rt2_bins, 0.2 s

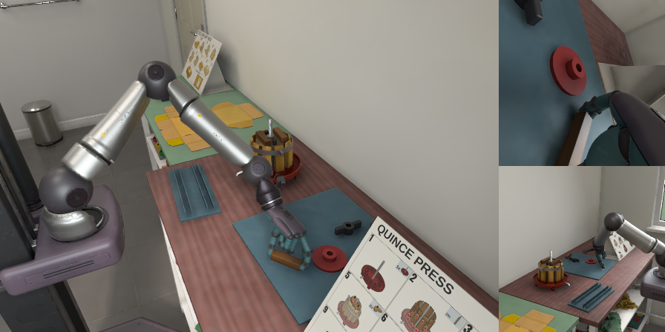R 528 -224 29, -30 -22 -93, 59 -81 0, 81, tips 14 2 126, 23 98 126, 6 98 126, -10 40 59, -21 41 54. Base. Camera 210 -824 736, 30 79 -53, 92 -39 -5

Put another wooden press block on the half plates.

0 128 128 131 128 128 128 81 128 129 128 128 126 127 128 126 128 128 128 128 128 128 127 128 128 128
